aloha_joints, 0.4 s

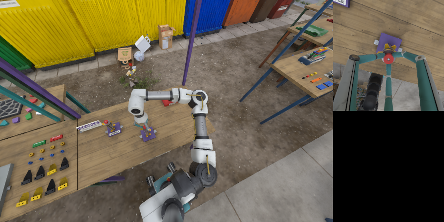R joints 111 35 -91 100 -76 95 -5, 488 -60 165, 0 0 -100, -32 -95 0, 23, tips 0 -17 199, 16 9 199, -15 10 199. Torso joints 283. Camera 119 -40 952, 45 -25 -86, -49 -87 0
[1.937, 0.604, -1.597, 1.747, -1.332, 1.657, -0.093, 0.13, 0.000, -0.017, 0.199, 0.016, 0.009, 0.199, -0.015, 0.010, 0.199, 0.283]

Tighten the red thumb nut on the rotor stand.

[2.008, 0.603, -1.679, 1.751, -1.285, 1.608, 0.906, 0.04, 0.000, 0.001, 0.193, -0.009, -0.003, 0.189, 0.008, -0.005, 0.189, 0.281]
